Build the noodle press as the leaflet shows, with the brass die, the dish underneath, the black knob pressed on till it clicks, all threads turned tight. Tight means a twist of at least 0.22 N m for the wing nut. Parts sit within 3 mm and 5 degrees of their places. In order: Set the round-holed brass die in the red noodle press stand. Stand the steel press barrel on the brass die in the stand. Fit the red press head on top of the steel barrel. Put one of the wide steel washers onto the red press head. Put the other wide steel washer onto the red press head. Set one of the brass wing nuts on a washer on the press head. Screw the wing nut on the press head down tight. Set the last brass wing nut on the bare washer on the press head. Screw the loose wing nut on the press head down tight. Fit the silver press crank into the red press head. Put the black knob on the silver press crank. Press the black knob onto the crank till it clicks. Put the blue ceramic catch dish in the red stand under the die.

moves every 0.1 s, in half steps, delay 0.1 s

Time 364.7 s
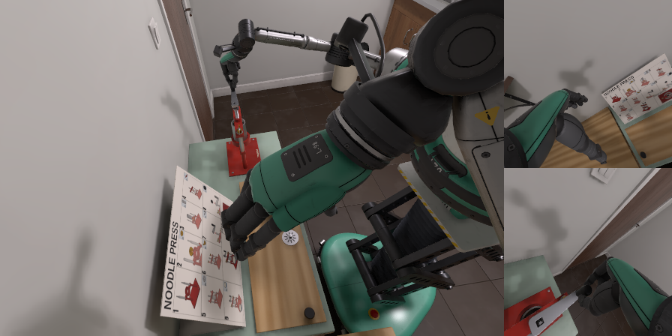C549 R469626471500600496436503577009t516529624i516559626m507545563r490543556l479539553e568599464 L503567290500600500599500515096t515512623i521394624m504394625r487393622l472396602e569577248

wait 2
R502498499
hold
R502500499
R502504501
R502506501
R502508499
R501508498
R500510500
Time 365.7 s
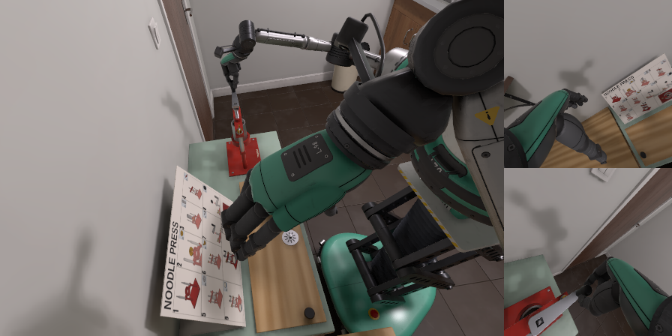C549 R470628472500600496436503577009t516529624i516559626m507545563r490543556l479539553e569599464 L503567290500600500599500515096t515512623i521394624m504394625r487393622l472396602e569577248

R500508500
hold
R502502499
hold
hold
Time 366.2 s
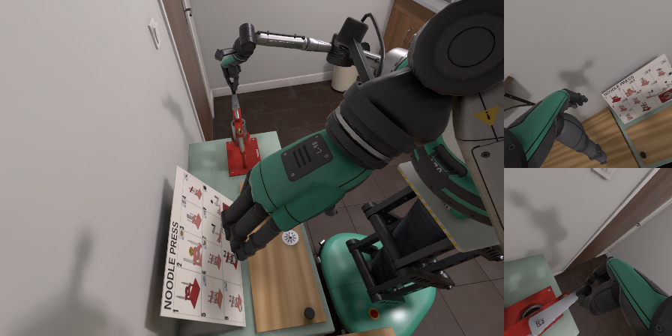C549 R470630471500600496436503577009t516529624i516559626m507545563r490543556l479539553e569600464 L503567290500600500599500515096t515512623i521394624m504394625r487393622l472396602e569577248

hold
Rt501510497i502491497l500499501
Rt499500500i500499500l500500501
Rt500499500i500501500l500501500
Rt500499500i500501500l500501499
Rt501498500i500501500
Rt500497500i499502500
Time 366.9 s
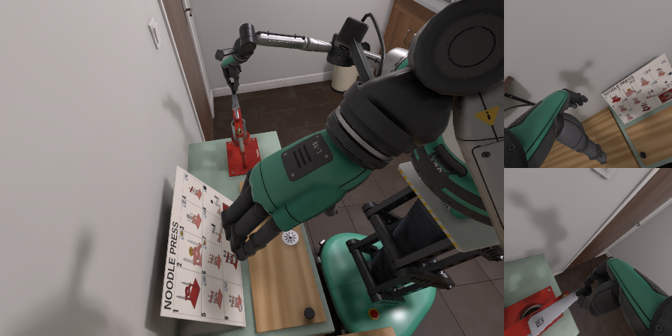C549 R470630472500600496436503577012t516527624i515562626m507545563r490543556l479540553e569600465 L503567290500600500599500515096t515512623i521394624m504394625r487393622l472396602e569577248

Rt499492500i499511499m500498503r500499504l500500502
Rt499495500m500499503
Rt499499500i500506499m499499507r500497504l500500504
Rm499499507r500499505
R500494500m500500506r500499505l500500503e498490501
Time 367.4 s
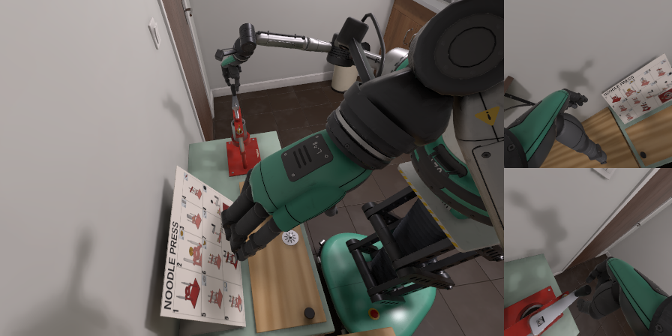C549 R470630471500600496436503577022t515521625i515572625m506543569r490540561l478539556e569600465 L503567290500600500599500515096t515512623i521394624m504394625r487393622l472396602e569577248

R500486500i500499500m500500502r500500504
R502468499m500501502l501500502
R503448495
R507436480
R513442455500498500500m500500501
